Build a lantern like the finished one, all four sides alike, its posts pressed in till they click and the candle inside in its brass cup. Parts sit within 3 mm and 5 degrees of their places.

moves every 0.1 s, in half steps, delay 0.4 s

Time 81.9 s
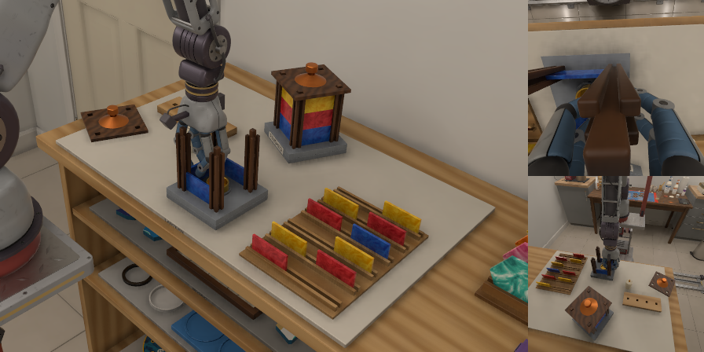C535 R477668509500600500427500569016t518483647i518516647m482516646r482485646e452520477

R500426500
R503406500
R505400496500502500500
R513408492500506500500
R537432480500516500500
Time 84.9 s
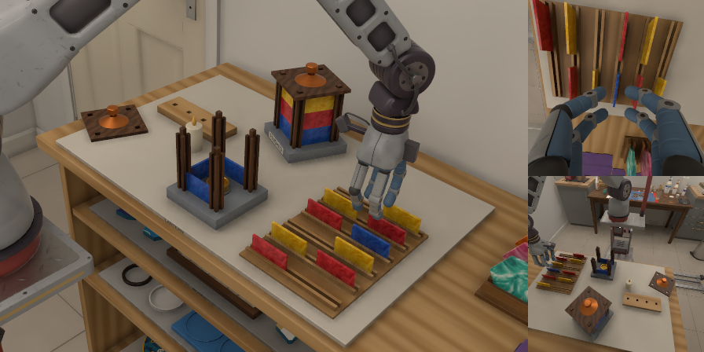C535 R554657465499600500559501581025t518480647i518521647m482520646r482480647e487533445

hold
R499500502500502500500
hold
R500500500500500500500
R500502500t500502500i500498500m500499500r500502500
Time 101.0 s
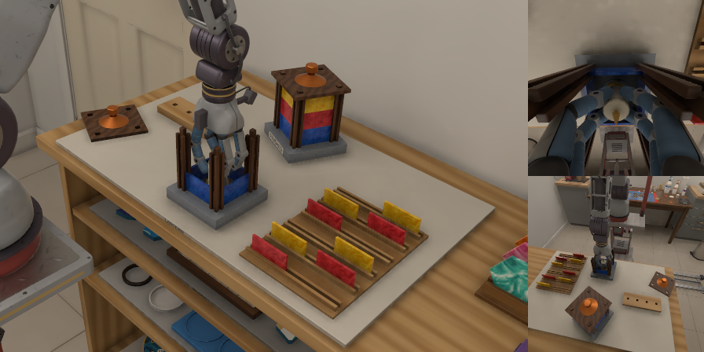C535 R485664501500600500574500432008t519489645i518513645m482516646r482485646e455518470

Ri500504500m500503500r500496500
Ri500501500r500499500
R500496500t500501500i500499500m500498500r500502500
R500478500t500505500i500496500m500495500r500504500
R500456500i500496500r500504500
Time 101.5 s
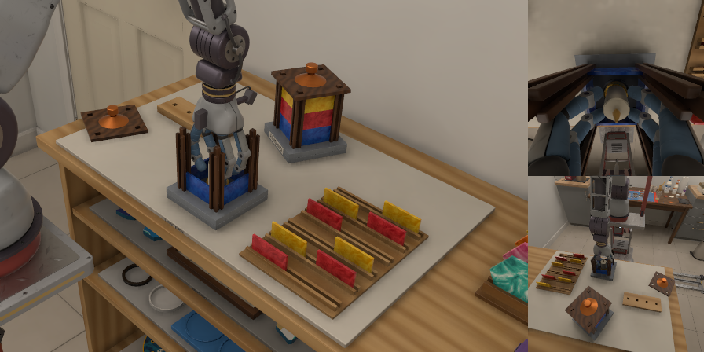C535 R485664501500600500574500432035t519475646i518525646m482525647r482475647e455518470

R500428500t500501500i500499500m500498500r500501500
R500406500t500504499i500493498m500493498r500507498
R501400498500498500500t500501500i500499500m500499500r500501500
R505412494499494502500t500502500i500498500m500497500r500502500
R512444477499484502500t500499501i500501501m500503501r500499501
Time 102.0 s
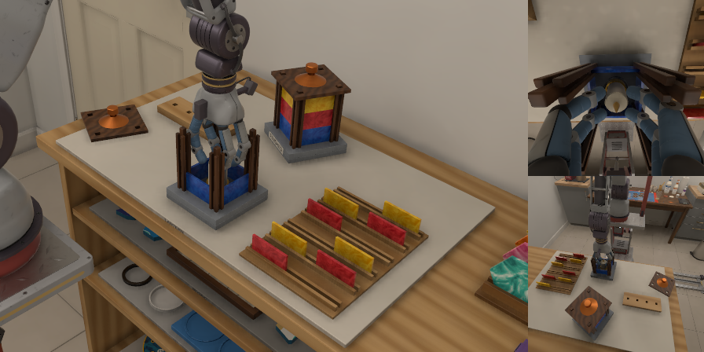C535 R485658501500600500574500432028t519479646i518522646m482521647r482478646e453515468

R520474463500472500500
R526494455500466500500
R525502453500462500500m500501500
R525508453500462500500
R526510455500464500500
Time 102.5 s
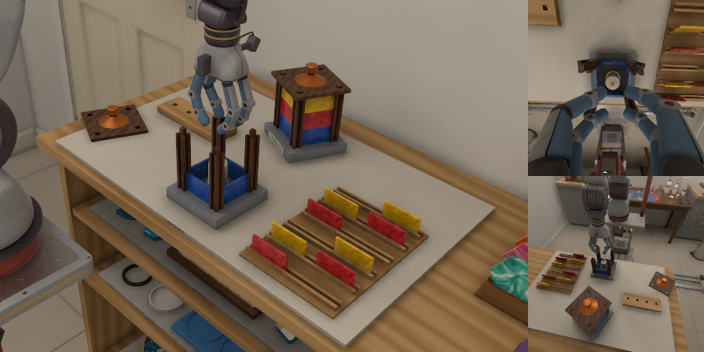C535 R487637498500600500579500439024t519480647i518520646m482519646r482480646e442504455

R526512455500464500500
R525512453500462500500
R525512453498462499500
R526514455498462499500
R525516456500464500500
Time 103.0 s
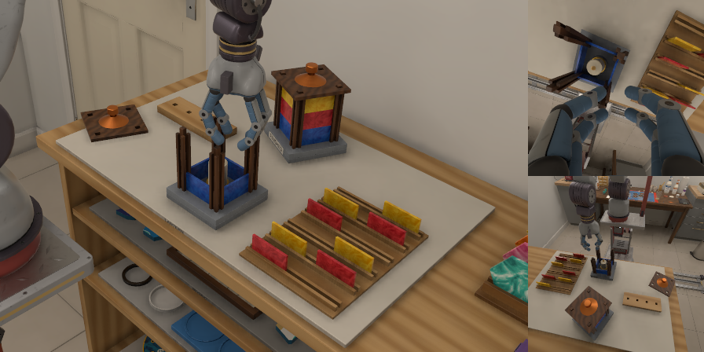C535 R494638485500600501595500469025t519479647i518520646m482520647r482480646e445503449

R523518455500464500500
R522520457500462500500
R523524459500462500500
R523528460500464500500
R521530461498464499500
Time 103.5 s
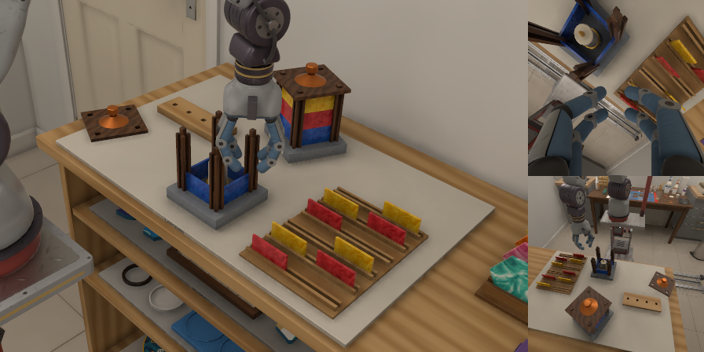C535 R501642473500600501600500503025t519479647i518520646m482520647r482480646e450504445

R519534464498462499500
R517538468500462500500
R516542472500464500500
R512544477500464500500
R509548484500462500500
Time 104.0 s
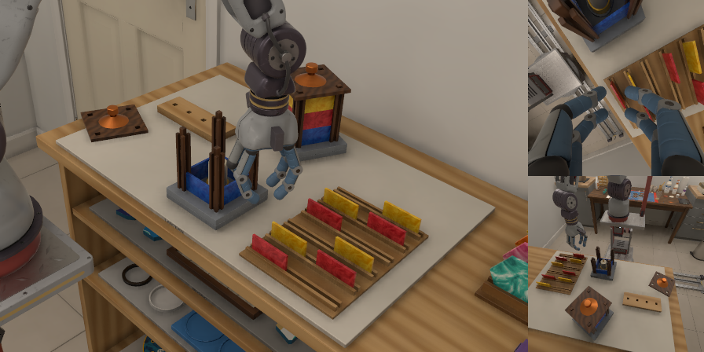C535 R507649462500600500593500537025t519479647i518520646m482520647r482480646e458507442

R507550488500464500500
R503544492500474500500
R502534497501486498500
R501518498500494497500
hold
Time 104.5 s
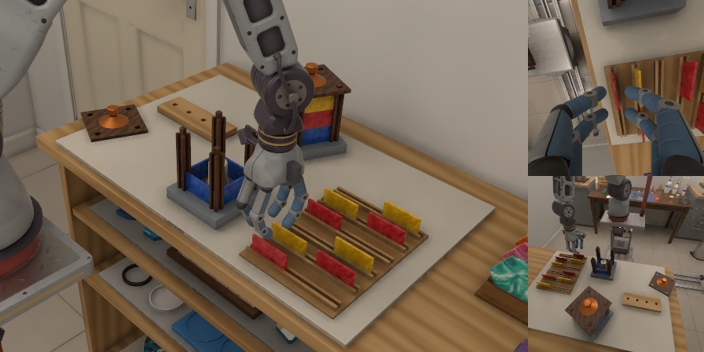C535 R510661456499600500575500567025t519479647i518520646m482520647r482480646e468514441

R500500500500500500500
hold
hold
R499512502t500502500i500499500m500498500r500501500
R500526503t500506500i500496500m500495500r500505500
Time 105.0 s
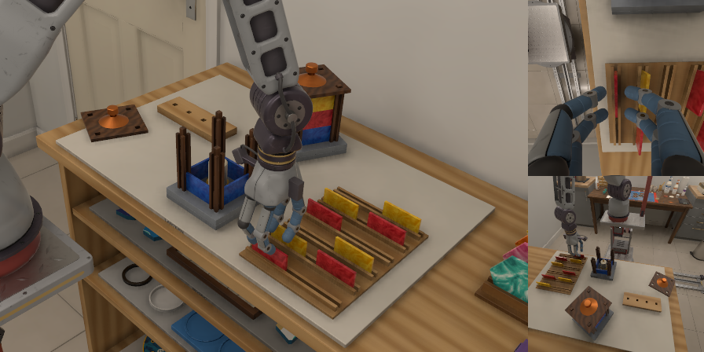C535 R511667455500600500568500574025t519479647i518520646m482520647r482480646e473518443

R502532501i500496500
R500526500t500506500i500496500m500495500r500505500
R500514500t500506500i500496500m500495500r500505500
Rt500506500i500496500m500495500r500505500
Rt500506500i500495500m500495500r500505500
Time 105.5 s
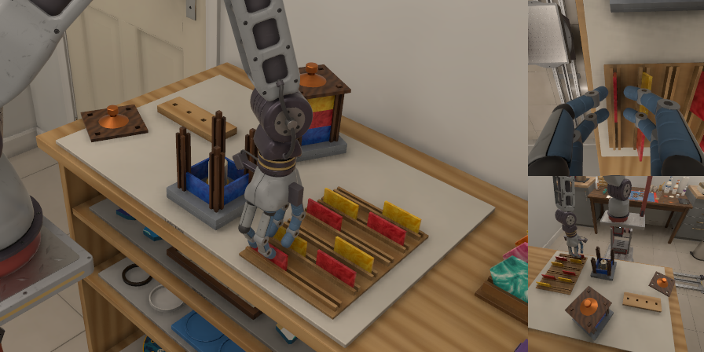C535 R511671455500600500568500574019t519483647i518518646m482518647r482482647e475520443

R500500500t500506500i500495500m500495500r500505500
Ri500495500m500495500r500505500
Rt500500499i500498500m500500499r500505500
Rt500505498i500497499m500496498r500503499
Rt500509496i500491496m500489495r500508496
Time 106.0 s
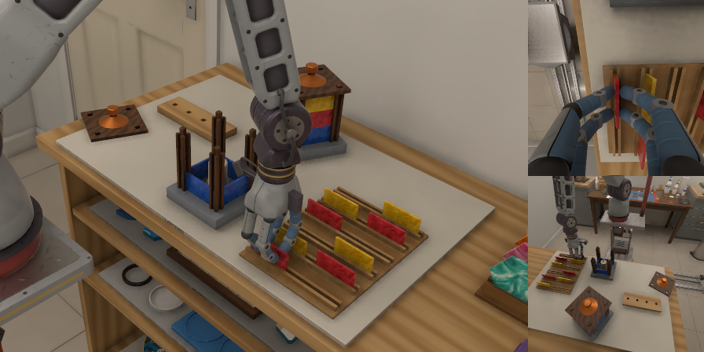C535 R511673455500600500568500574003t519492647i518512647m482511647r482490647e478523444

R500498500t500513494i500484492m500483492r500514492
R500482500t500513494i500483492m500481492r500515492
R499462504m500482492
R491442526m500483492
R485430551
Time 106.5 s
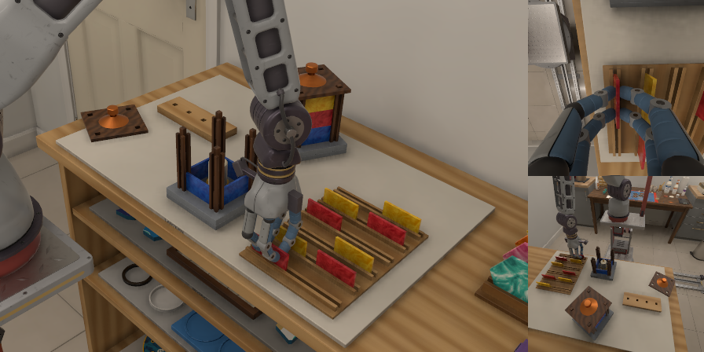C535 R511673455500600500568500574001t519494647i518510647m482510647r482493646e478523444

R479428569
R474432578
R472434584
R471436586
R473438587
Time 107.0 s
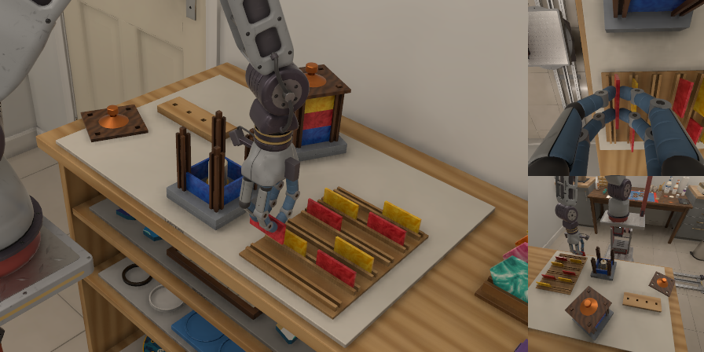C535 R508660462500600500568500574000t519494647i518510646m482509646r482493646e469515445

R473440587
R472442589
R470446590
R473456587
R474470578
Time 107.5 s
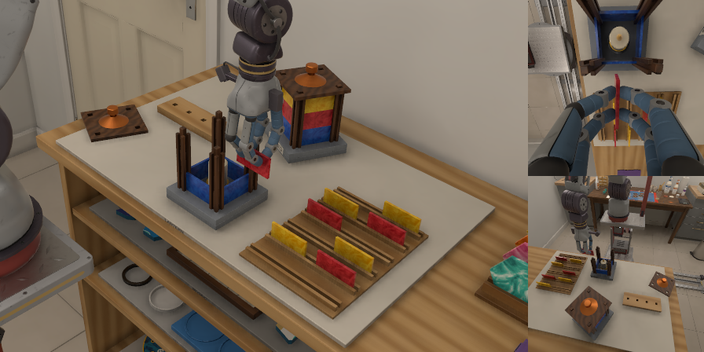C535 R501642485500600500568500574000t519494647i518510646m482509646r482493646e453507451

R483494552
R493514527
R498516509
hold
hold
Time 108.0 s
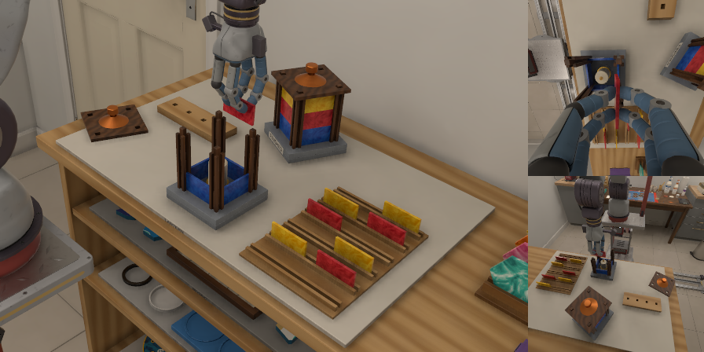C535 R493631507500600500568500574000t519495647i518510646m482509646r482493646e444506457

hold
R501508498500496500500
R501518498500492500500
R501526498
R501530498
R500544500
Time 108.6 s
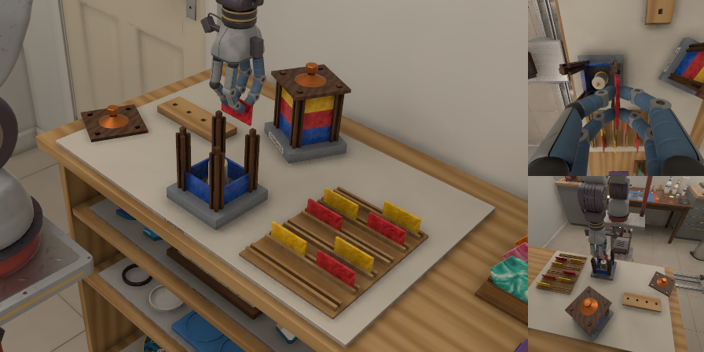C535 R493633509500600500568500574000t519495647i518510646m482509646r482493646e445507459

R498560499
R498574499i500483492m500484493
R500576500
R500564500
R500542500
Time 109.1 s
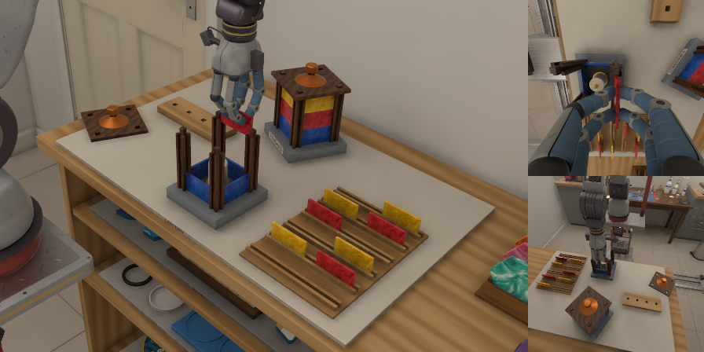C535 R493643509500600500565500576000t519494647i518510646m482509646r482493646e449511464

R500520500
hold
hold
hold
Rt500506498i500491497m500492497r500508497
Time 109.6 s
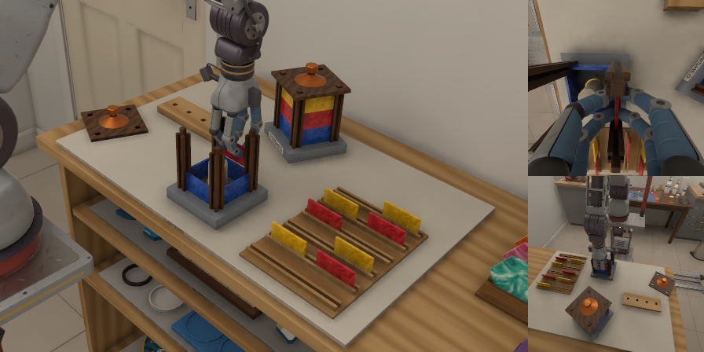C535 R493658509500600500565500576000t519494647i518510646m482508646r482493646e456518470

R500498500t500501500i500499500m500499500r500501500
Rt500499500i500501500m500501500r500499500
hold
Rt500499499i500501499m500501499r500500499
Rr500499499
Rt500495500i500505500m500505500r500495500
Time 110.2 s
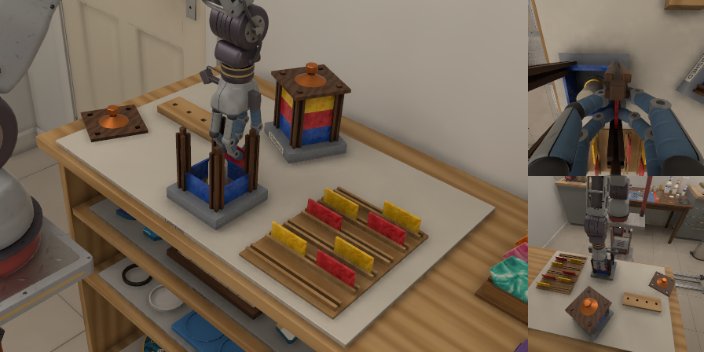C535 R493658509500600500565500576001t519493648i518510647m482509647r482492647e455518470

Rt500491500i500508500m500508500r500492500
Rt500489499i500511500m500510500r500490500
Rt500492499i500507500m500507500r500493500
Ri500503501m500503501
R500496500i500499500
R500480500i500498500
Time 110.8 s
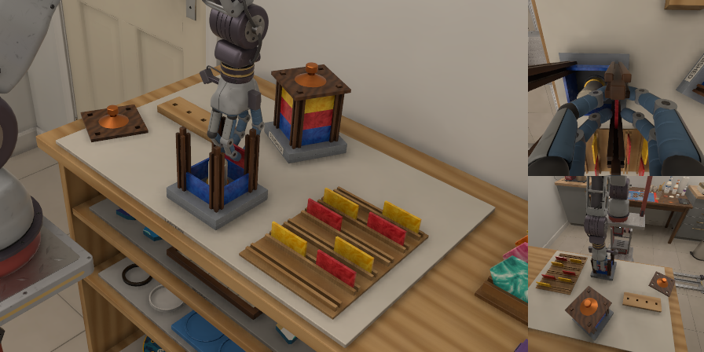C535 R493658509500600500565500576020t519483647i518519646m482517646r482483646e455518470

R500458500
R500430500
R505410496
R524414485
R549434471
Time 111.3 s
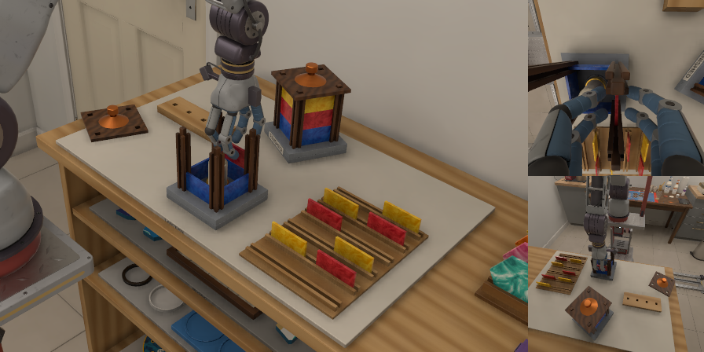C535 R493655509500600500565500576026t519479646i518521646m482521647r482480646e455517469

R571470458
R581504451499502502500
R585530449
R583540449498502499500
R581548451
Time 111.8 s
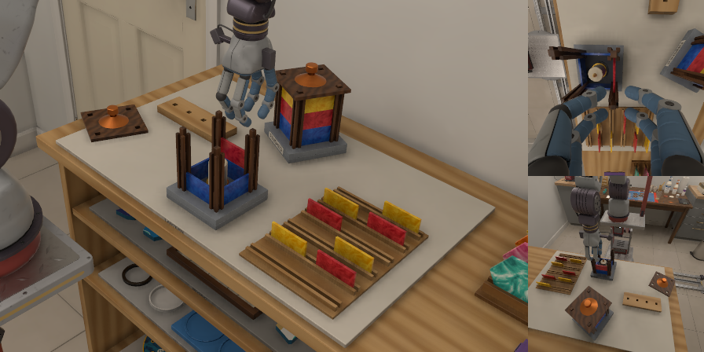C535 R500636504500600500565500576025t519479646i518521646m482521647r482480646e448508459

R577554453501502498500
R572562456
R563570462
R549574471498502499500
R534570481
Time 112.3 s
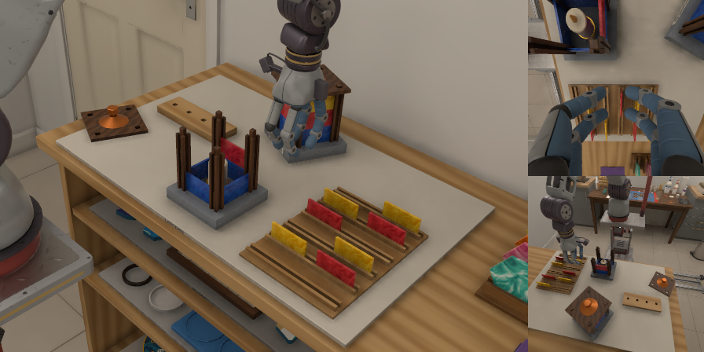C535 R524646490499600500567500575025t519479646i518521646m482521647r482480646e466518455

R518556489
R506538495
R501518498
hold
hold
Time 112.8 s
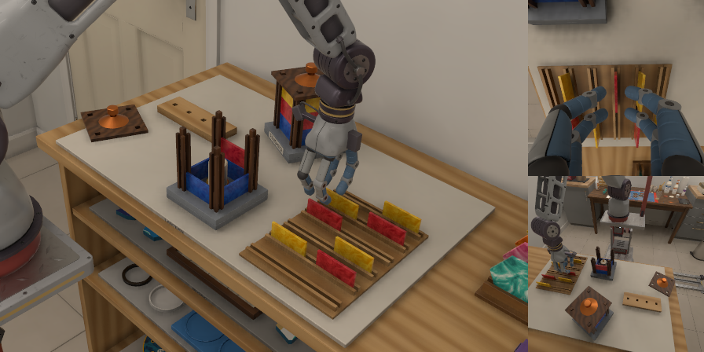C535 R536663483500600500567500574025t519479646i518521646m482521647r482480646e479529456

hold
R499514502i500499500m500497499r500501500
R502528501t500504500i500496500m500494499r500504500
R502532501i500496500
R500524500t500504500i500496500m500495500r500504500
R500516500t500504500i500496500m500496500r500504500
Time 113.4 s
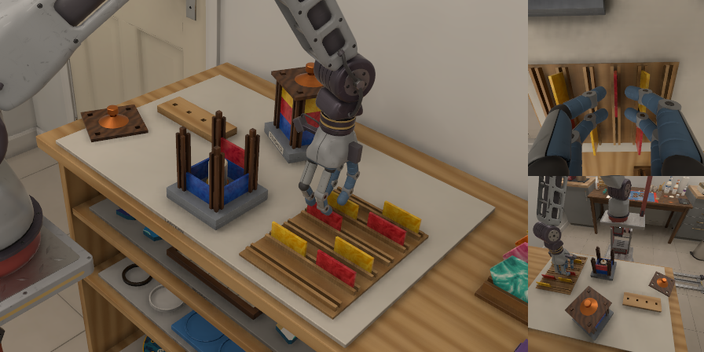C535 R536667482500600500567500574025t519479646i518521646m482521647r482480646e482532456

R500506500t500504500i500496500m500496500r500504500
Rt500504500i500496500m500495500r500504500
Rt500504500i500496500m500496500r500504500
Rt500504500i500496500m500496500r500504500
Rt500504500i500495500m500495500r500505500
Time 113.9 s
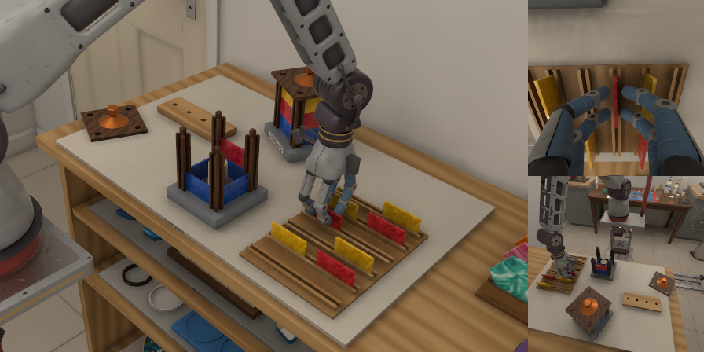C535 R536673483500600500567500574015t519484646i518516646m482514646r482484646e484536458

Rt500504500i500495500m500495500r500505500
Rt500499500i500498500m500501500r500499500
Rt500503498i500494497m500493497r500507497
Rt499508496i500488494m500487493r500513493
R500496500t500512494i500485492m500483491r500518491
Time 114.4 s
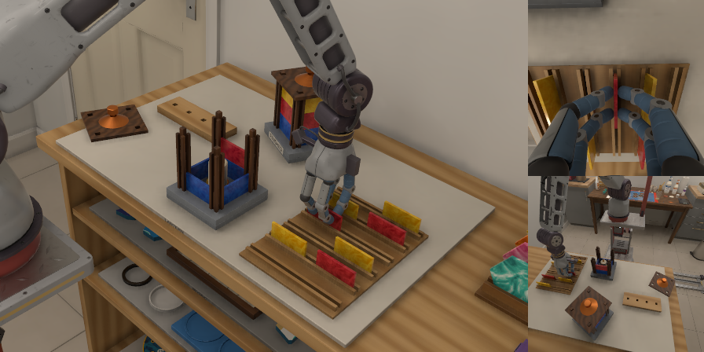C535 R536673483500600500567500574003t519490646i518510647m482509647r482490647e484536458

R500480500t500511495i500486493r500516492
R494462501
R471442506
R446430509
R426426512
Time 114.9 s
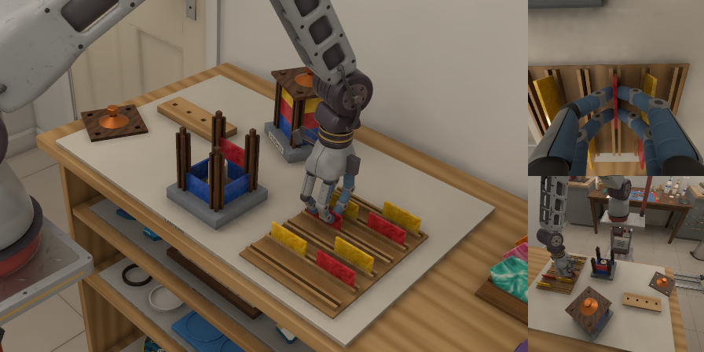C535 R536673483500600500567500574000t519491646i518508646m482507646r482491646e484536458

R415432514
R408434516
R408436516
R406438515
R406442515
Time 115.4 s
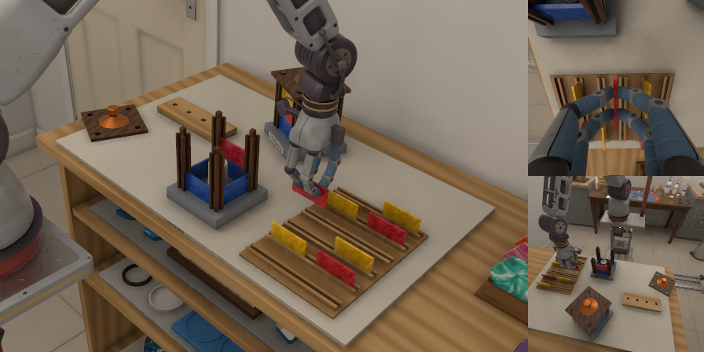C535 R526658484500600500567500574000t519492646i518508646m482507646r482491646e473523456

R404444516
R404446516
R409454515
R418470514
R444494511
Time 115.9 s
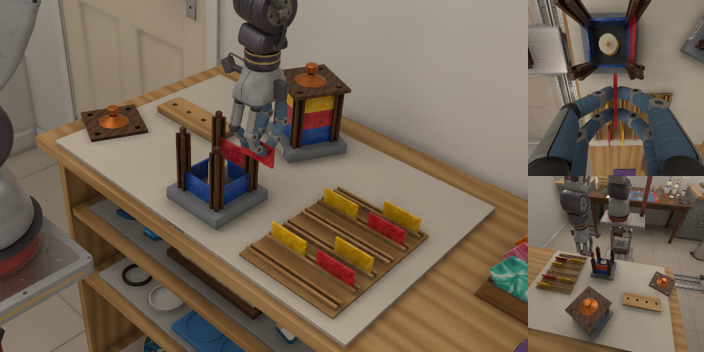C535 R501641489501600500567500574000t519492646i518508646m482507646r482491646e451507452

R472514504
R492516501
hold
hold
hold
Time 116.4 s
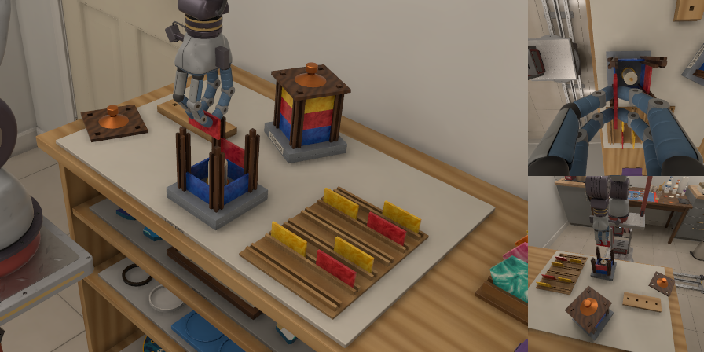C535 R479631492501600500567500574000t519492646i518508646m482507646r482491646e434499447

R502508501500498500500
R502518501
R502526501500498500500
R500530500
R500544500
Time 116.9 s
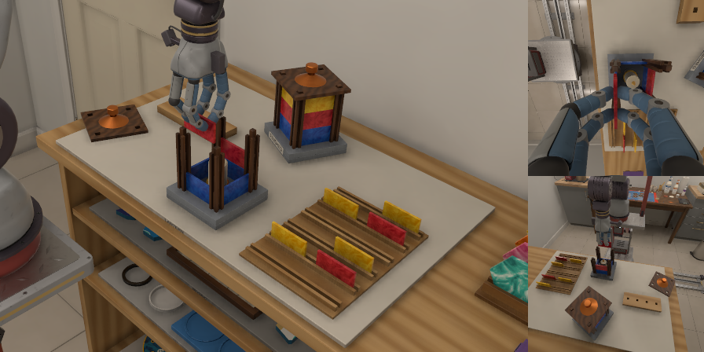C535 R478634492500600500567500574000t519492646i518508646m482507646r482491646e434500448

R500560500
R500574500
R500576500
R500562500
R500540500
